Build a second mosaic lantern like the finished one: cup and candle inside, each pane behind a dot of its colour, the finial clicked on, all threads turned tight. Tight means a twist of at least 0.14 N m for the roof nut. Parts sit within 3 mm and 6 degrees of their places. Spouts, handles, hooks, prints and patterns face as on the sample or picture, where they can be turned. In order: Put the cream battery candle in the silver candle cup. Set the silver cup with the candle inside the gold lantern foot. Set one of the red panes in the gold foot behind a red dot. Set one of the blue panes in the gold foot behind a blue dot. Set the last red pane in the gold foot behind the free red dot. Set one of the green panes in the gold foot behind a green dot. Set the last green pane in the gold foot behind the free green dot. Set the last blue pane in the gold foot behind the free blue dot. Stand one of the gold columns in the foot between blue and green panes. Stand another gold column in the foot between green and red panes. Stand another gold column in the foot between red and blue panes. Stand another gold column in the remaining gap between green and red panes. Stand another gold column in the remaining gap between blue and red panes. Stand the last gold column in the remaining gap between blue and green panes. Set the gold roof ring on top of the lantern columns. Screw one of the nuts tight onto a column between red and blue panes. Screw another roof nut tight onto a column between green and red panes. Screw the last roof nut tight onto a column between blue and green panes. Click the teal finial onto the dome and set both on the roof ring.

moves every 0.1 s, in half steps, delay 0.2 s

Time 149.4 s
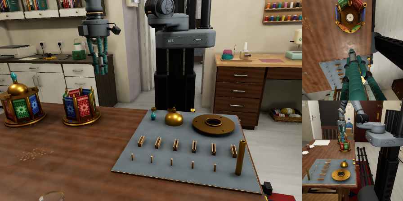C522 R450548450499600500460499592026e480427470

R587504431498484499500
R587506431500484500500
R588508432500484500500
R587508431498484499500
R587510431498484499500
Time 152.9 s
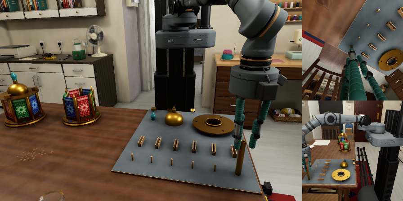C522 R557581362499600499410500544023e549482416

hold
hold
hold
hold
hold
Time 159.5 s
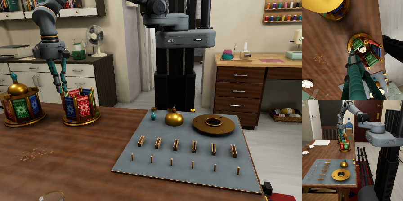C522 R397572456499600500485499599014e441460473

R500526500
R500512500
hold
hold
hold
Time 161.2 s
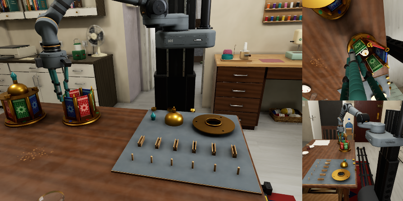C522 R397573456499600500485500599026e441461473

R535430496501492498500
R558438493501488498500
R579452490501484498500
R597464487501480498500
R607478486501478498500
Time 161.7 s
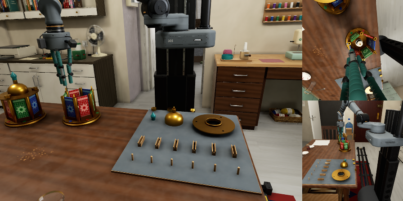C522 R410556454499600500477500597026e453445472

R610488485501476498500
R612498486501476498500
R613504484501478498500
R610510485501478498500
R610514485501476498540
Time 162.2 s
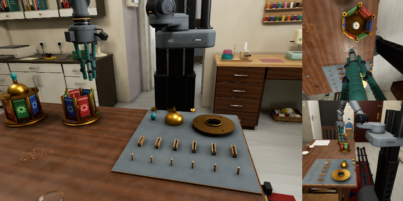C522 R439553450498600500456500590026e472433468

R609516487501476498540
R610518485501476498540
R610522485501478498540
R607526486501478498539
R607528486501478498500
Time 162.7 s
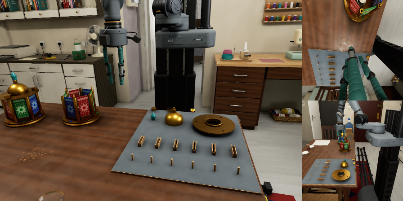C522 R469558445499600500438499578051e488430461

R607528486499476497500
R607530486499476497500e564518457
R605530485501478498500
R605532485500478500500
R600532486500478500500
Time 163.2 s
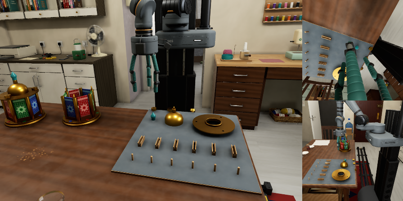C522 R498566441500600500422500563081e504434449

R600534486500478500500
R603536485498478499500
R604540486499478497500
R603540485499478497500
R601542484498478499500
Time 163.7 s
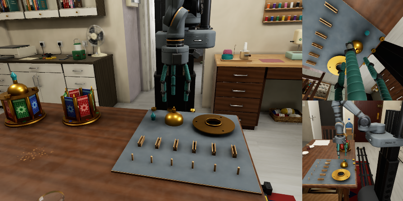C522 R526576437500600500411500546081e526443436

R600546486498480499500
R597550487498480499500
R593550486498480499500
R574544489498484499500
R554538493501488498500
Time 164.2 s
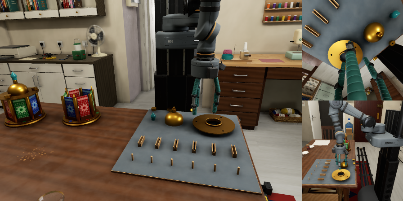C522 R553589432500600499404500527081e553456428

R528522496
R508508498498498499500
Re498506616
Re496504615
Re498504616
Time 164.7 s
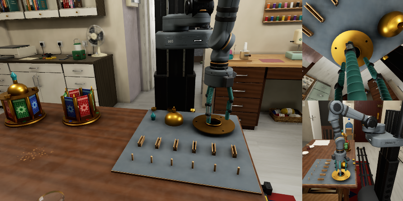C522 R560594431500600499402501522081e561461427

Re499504614
Re490498555
R496500500
Re496504615
Re498504616
Re502504616
Re502504616
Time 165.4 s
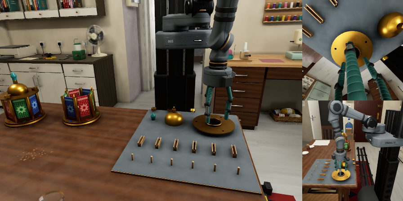C522 R559594431501600499402501522081e560461427

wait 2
R502510501
R502520501
R501524498
R499520497500500500460
R500512500500498500460
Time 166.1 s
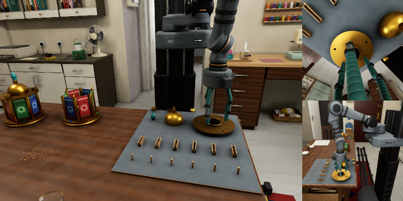C522 R560597431501600499402501522081e560465426

R500504500500498500460
R500500500500500500460
R500500500500500500460
R500500500500500500490
R500500500500500500490
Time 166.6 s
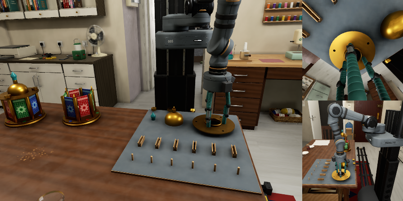C522 R560599431500600499402501521067e561466425

R500500500500500500490
hold
hold
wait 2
Re503502490
hold
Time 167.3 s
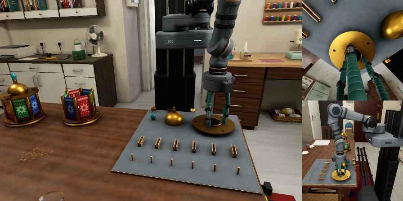C522 R560599431500600499402501521066e561466425

R498500499e503502490
Re506500490
hold
hold
Re505502499
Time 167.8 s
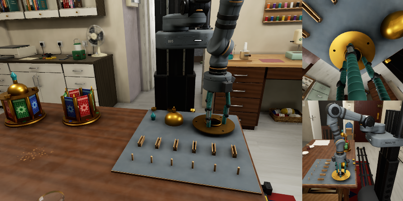C522 R560599431500600499402501521066e562466423

R500500500
hold
Re503498507
hold
Re500496516
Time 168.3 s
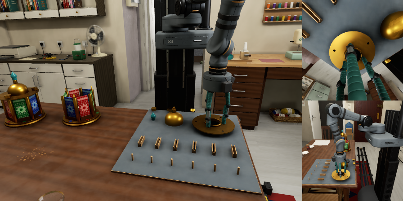C522 R560599431500600499402500521066e563467423

Re495498523
hold
hold
hold
R500478500
